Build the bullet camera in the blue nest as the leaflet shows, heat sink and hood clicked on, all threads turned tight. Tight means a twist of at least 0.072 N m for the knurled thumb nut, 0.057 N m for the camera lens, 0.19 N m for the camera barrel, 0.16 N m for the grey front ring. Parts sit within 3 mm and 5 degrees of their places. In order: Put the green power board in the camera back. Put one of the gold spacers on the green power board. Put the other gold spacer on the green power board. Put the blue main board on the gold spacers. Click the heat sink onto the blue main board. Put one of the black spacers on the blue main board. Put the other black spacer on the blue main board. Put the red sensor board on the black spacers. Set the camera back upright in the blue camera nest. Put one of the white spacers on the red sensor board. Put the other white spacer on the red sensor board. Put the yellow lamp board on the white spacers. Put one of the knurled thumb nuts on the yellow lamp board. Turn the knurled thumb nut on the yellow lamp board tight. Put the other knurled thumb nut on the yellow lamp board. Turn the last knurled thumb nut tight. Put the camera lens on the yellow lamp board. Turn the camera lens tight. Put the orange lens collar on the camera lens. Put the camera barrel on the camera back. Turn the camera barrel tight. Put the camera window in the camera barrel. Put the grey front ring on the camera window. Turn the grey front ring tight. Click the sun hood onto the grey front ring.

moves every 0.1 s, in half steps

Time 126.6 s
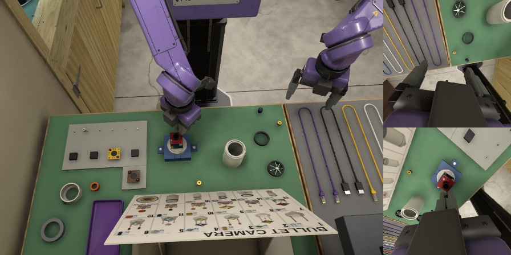C562 R490672338499600500426500567008e460559390 L576658350500600500406500534094e626578413

R498506498
R500510498
R500510498
R502508500
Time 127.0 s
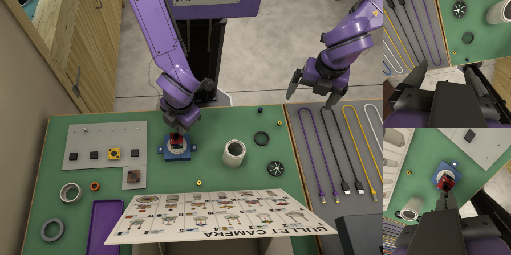C562 R490673337499600500426499567008e461559389 L576658350500600500406500534094e626578413

R502504502
R500502502
hold
R498502500
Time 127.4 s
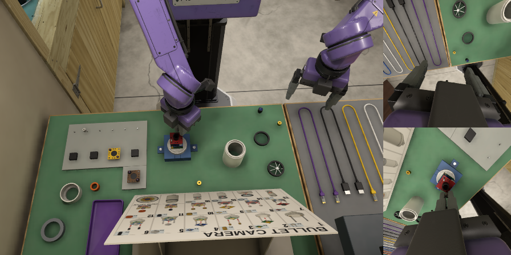C562 R490674338499600500426500567008e461560389 L576658350500600500406500534094e626578413

hold
R500500498
R500502498
R500506500
R500510500
R500510502
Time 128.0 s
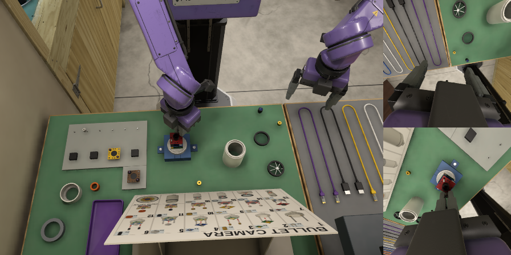C562 R490675337499600500426500567008e461560389 L576658350500600500406500534094e626578413

R500510500
R500510500
R500510500
hold
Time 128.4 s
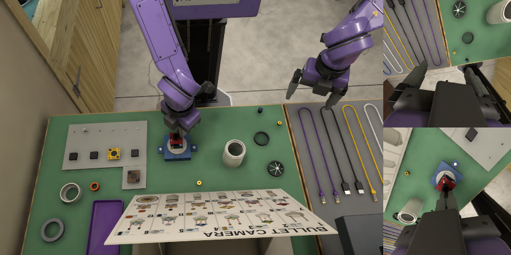C562 R490676337499600500426499567008e462561388 L576658350500600500406500534094e626578413

hold
hold
R498500500500500500508
hold
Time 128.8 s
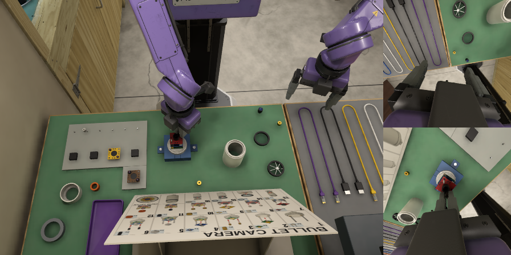C562 R490677338499600500426500567016e462561388 L576658350500600500406500534094e626578413

hold
R500500500
R500496500
R500478502
R496460502500502500507
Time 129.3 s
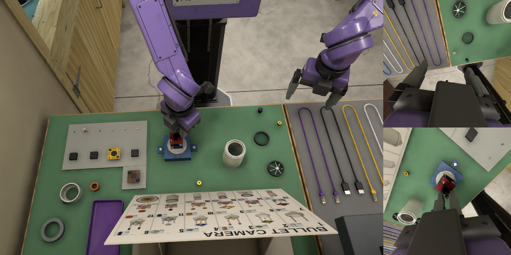C562 R490676337499600500426499567016e461561388 L576658350500600500406500534094e626578413

R480452505500508500500
R460460508500516500500
R427482512500528500500
R397504515500540500500e455480516
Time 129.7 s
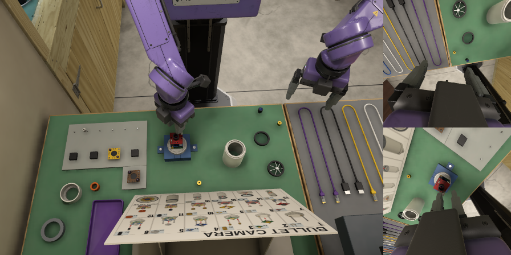C562 R485669338499600500431500572023e458556393 L576658350500600500406500534094e626578413

R371524521500548500500
R359536523500554500500
R353542526500556500500
R351546526500558500500
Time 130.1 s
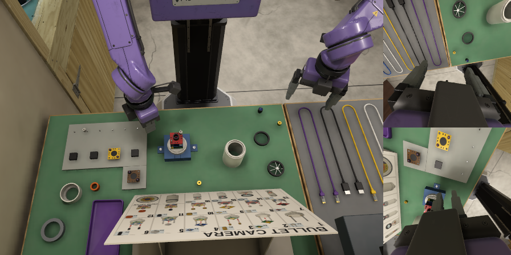C562 R466673341500600500450500587023e450555394 L576658350500600500406500534094e626578413

R351546526500558500500
R351548524500558500500
R351548524500556502500
R351548524500556502500e429524484
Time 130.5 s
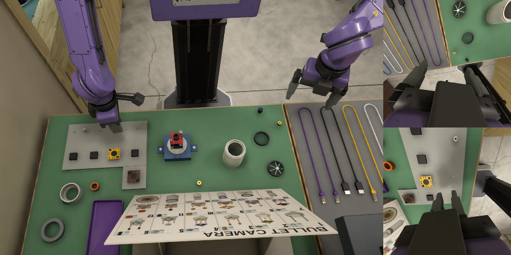C562 R440682345500600500485500599023e440557391 L576658350500600500406500534094e626578413

R357544525500554502500
R367542523500550500500
R389534520500542500500
R417526514500532502500
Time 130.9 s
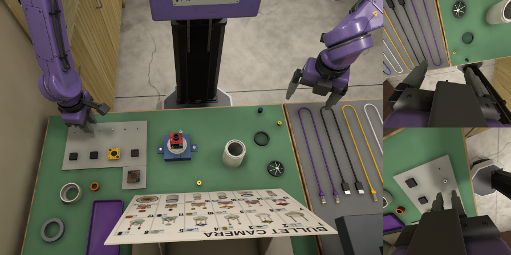C562 R420688349501600500511500599023e428561390 L576658350500600500406500534094e626578413

R450516509500520502500
R476506503
hold
hold
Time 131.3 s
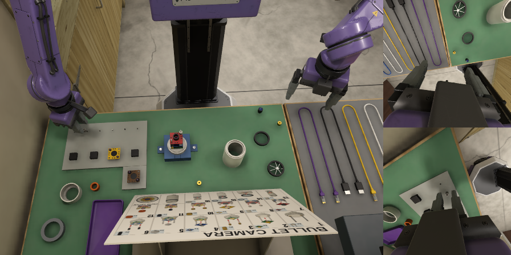C562 R412691350500600500522500598023e425563389 L576658350500600500406500534094e626578413

R500500500
hold
R500508500
R502522498
R502530498
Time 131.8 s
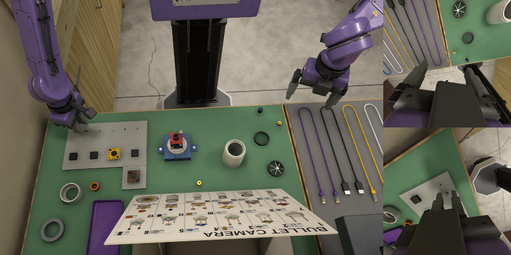C562 R411692350500600500522500598023e425563388 L576658350500600500406500534094e626578413

R500528498
hold
R500508500
hold
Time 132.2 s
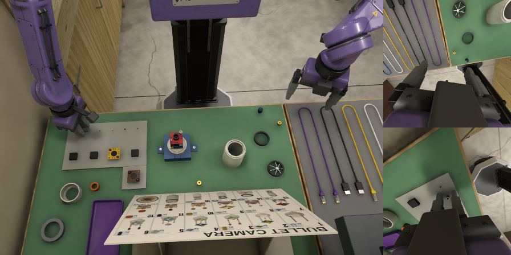C562 R411695350500600500522500598023e425566386 L576658350500600500406500534094e626578413

hold
hold
R500500500500500500484
hold
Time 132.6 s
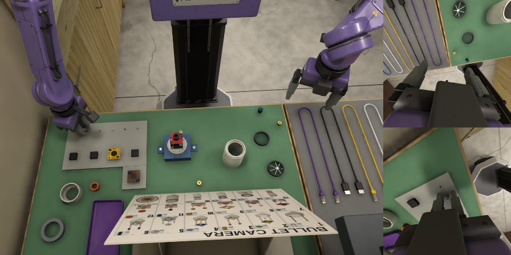C562 R412695350500600500522500598008e425566386 L576658350500600500406500534094e626578413

hold
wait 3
R500492500
R500480500
R508464498500496500500
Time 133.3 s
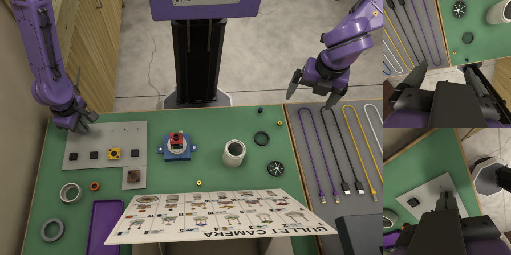C562 R412695350500600500522500598008e425565387 L576658350500600500406500534094e626578413

R522454495500490500500
R553452485500478500500
R585456476500464500500
R616458466500450500500
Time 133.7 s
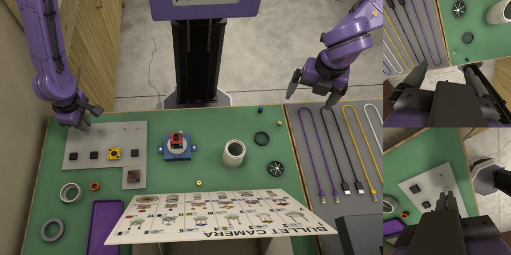C562 R418687348500600500512500599008e430560390 L576658350500600500406500534094e626578413

R636458461500442500500
R648456456500436500500e560482507
R652454456500434500500
R652454456500434500500
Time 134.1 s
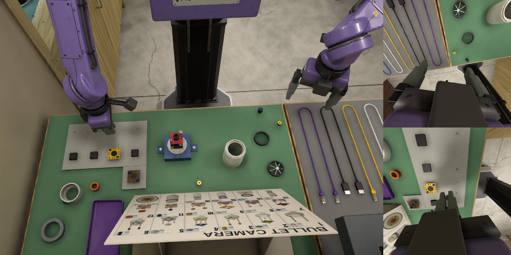C562 R438681342499600500483500599008e440557391 L576658350500600500406500534094e626578413

R652454458500436498500
R652456456500436498500
R650456458500436498500
R636462461500442498500
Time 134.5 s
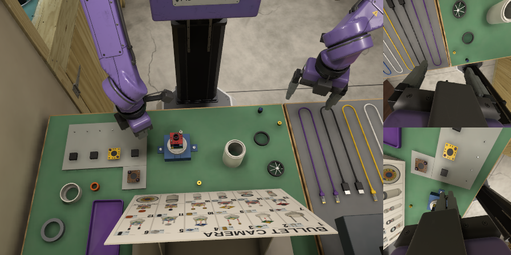C562 R465673334499600500445500584008e449557390 L576658350500600500406500534094e626578413

R618468468500450500500e531516484
R585482476500464500500e521518483
R555496485500476498500e513516483
R528504493
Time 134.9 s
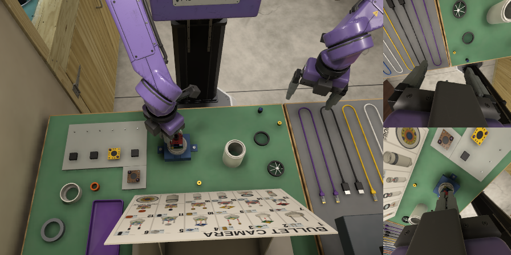C562 R480669330499600500428500569008e454560388 L576658350500600500406500534094e626578413

R512504497500494498500
hold
hold
hold
R498504498
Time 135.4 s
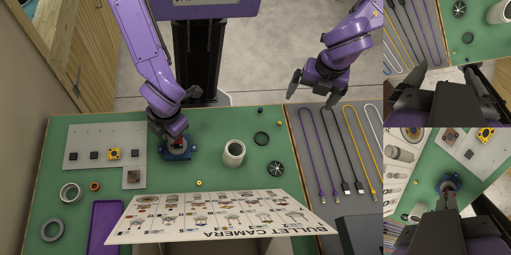C562 R483670329500600500425500566008e455560387 L576658350500600500406500534094e626578413

R498508498
R498510498
R500510498
hold
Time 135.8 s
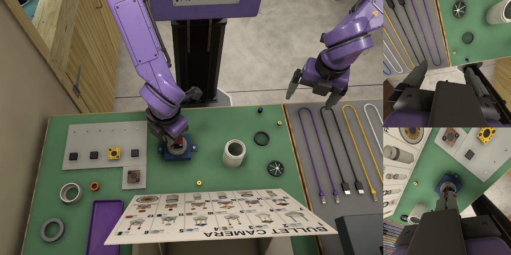C562 R482671329500600500425500566008e455561386 L576658350500600500406500534094e626578413

R500506498
R500504500
hold
R500502502
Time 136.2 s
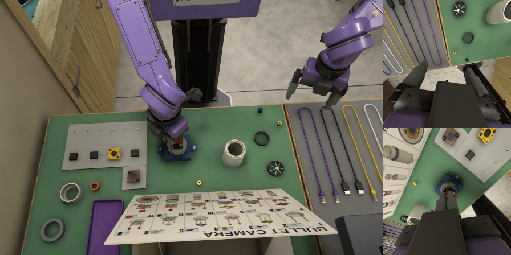C562 R483672329500600500425500566008e455561386 L576658350500600500406500534094e626578413

hold
R498502500
hold
R498506500
R500510498
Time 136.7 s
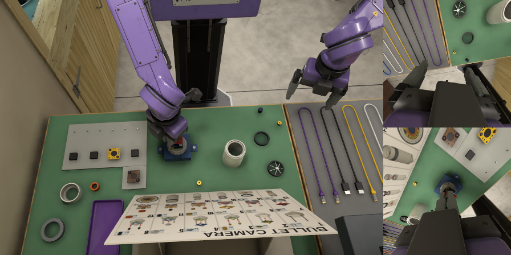C562 R482672329500600500425500566008e455562386 L576658350500600500406500534094e626578413

R502510498
R502508500
hold
R500502504
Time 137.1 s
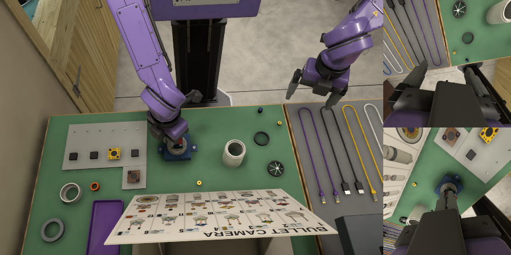C562 R483674329500600500425500566008e455562385 L576658350500600500406500534094e626578413

R498502502
R498502500
hold
R500500498
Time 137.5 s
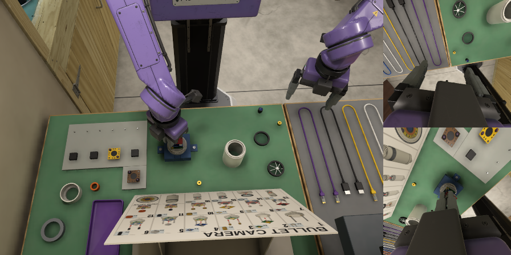C562 R482674329500600500425500566008e455562385 L576658350500600500406500534094e626578413

R500502498
R500506500
R500510500
R500512500
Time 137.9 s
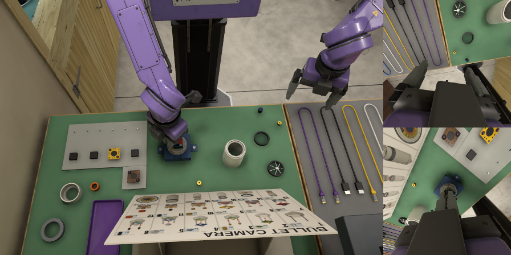C562 R482675329500600500425500566008e455563385 L576658350500600500406500534094e626578413

R500512500
R500510500
R500508500
hold
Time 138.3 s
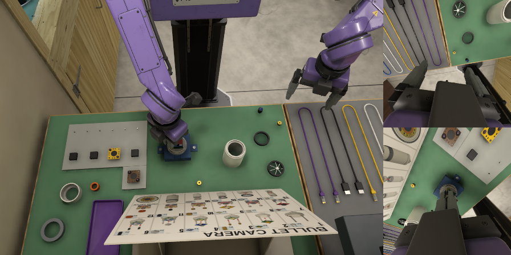C562 R482676329500600500425500566008e456564384 L576658350500600500406500534094e626578413

hold
hold
R500500500500500500508
hold
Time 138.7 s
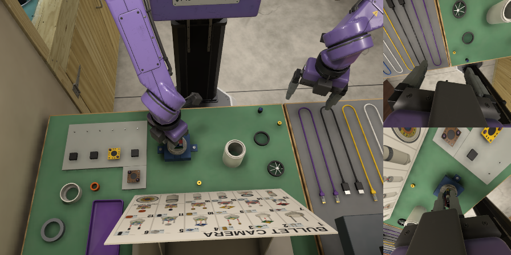C562 R482677329500600500425500566016e456564384 L576658350500600500406500534094e626578413

hold
R500486500
R500464502500500500534
R488452501500494500500
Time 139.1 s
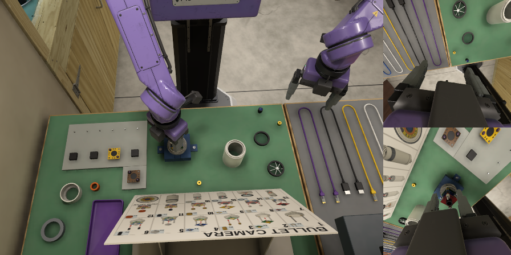C562 R482674329500600500425500566050e456563385 L576658350500600500406500534094e626578413

R470454502500486500500
R440480499500470500500
R408512499500454500500
R378544498502440500500e401520483
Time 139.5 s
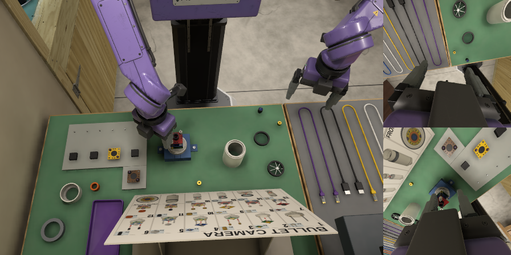C562 R473671329500600499415500552050e449560387 L576658350500600500406500534094e626578413

R360564499502430500500e387534480
R354574500500426500500e383544480
R354576500500426502500e387550486
R374566503500436502500
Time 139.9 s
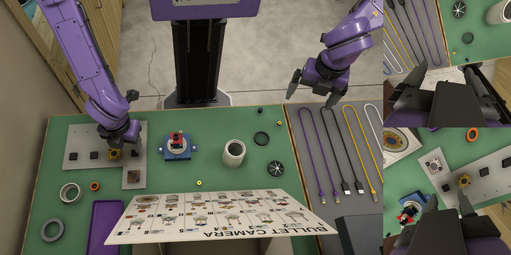C562 R449682328500600500401500515050e430566384 L576658350500600500406500534094e626578413

R398552501500450502500
R432534502500466500500
R464518500
hold
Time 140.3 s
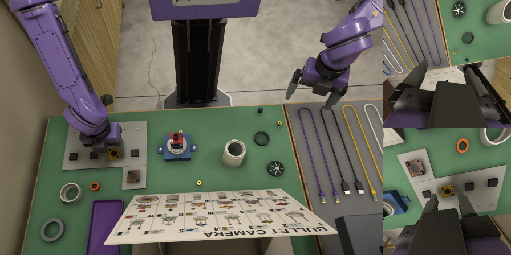C562 R439688329501600500400501496050e420572383 L576658350500600500406500534094e626578413

R496502500
hold
hold
R500520500
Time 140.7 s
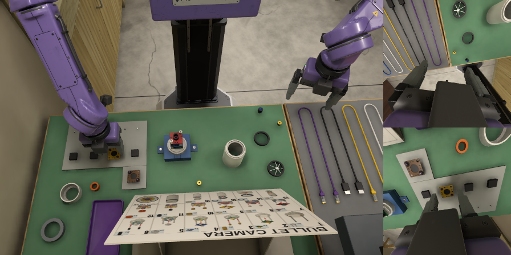C562 R438688329500600500400500495050e419572383 L576658350500600500406500534094e626577413

R500538500
R502542502
R502532500
hold
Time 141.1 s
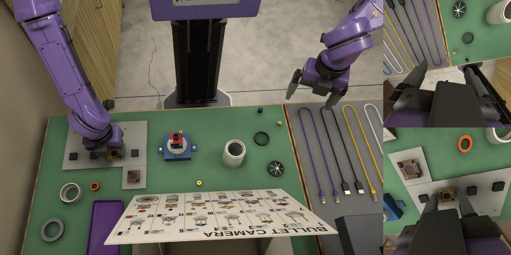C562 R438694329500600501400500495050e420575381 L576658350500600500406500534094e626577413

hold
hold
hold
R500500500500500502483
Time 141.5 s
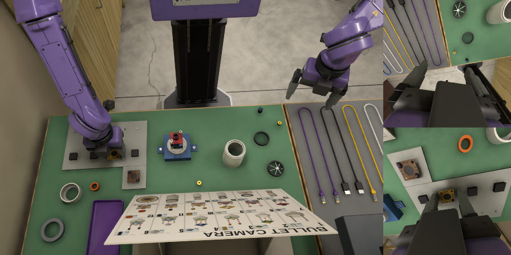C562 R438695329500600500400500495050e421576380 L576658350500600500406500534094e626577413

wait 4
R498500500500500500497
hold
hold
hold
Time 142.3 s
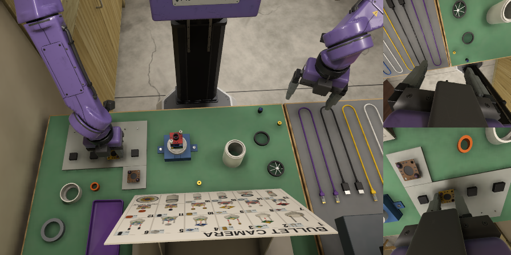C562 R438695329499600500400499495035e421576380 L576658350500600500406500534094e626577413

R500492500
R502480502
R510462501
R526448503
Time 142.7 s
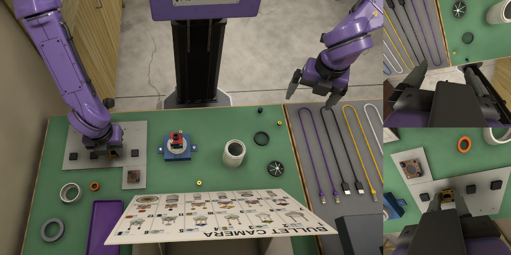C562 R439691329499600500400499495035e421574381 L576658350500600500406500534094e626577413

R558438505e521462519
R591436509
R619432512
R635430513
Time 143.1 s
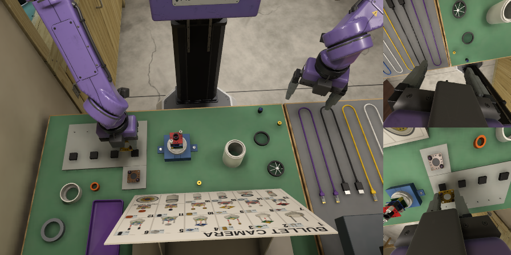C562 R453681330499600500400499495035e427568384 L576658350500600500406500534094e626577413

R643428513
R643432515e575468514
R635450515500498500500e570480506
R621470514
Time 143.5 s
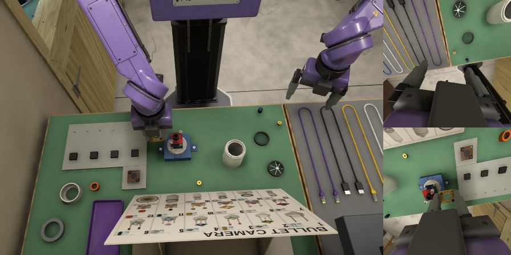C562 R476670332499600500400499495035e439562386 L576658350500600500406500534094e626578413

R593494509
R562510507
R534512502
hold
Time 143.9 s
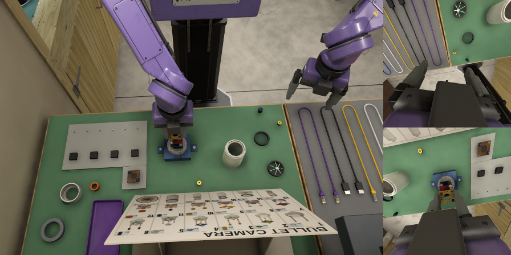C562 R486671333499600500400499495035e447562385 L576658350500600500406500534094e626577413

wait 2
R500500502
hold
R500502500
R500506500498500498500
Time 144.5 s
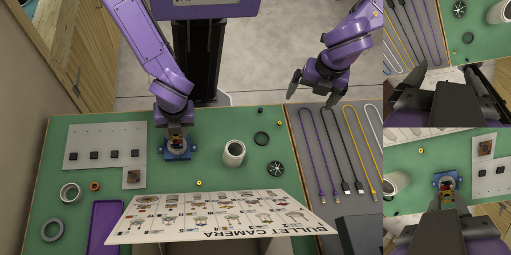C562 R486671333499600500400499495035e448562384 L576658350500600500406500534094e626577413

R498510500
R498510500
R500510500500500498500
R500510500
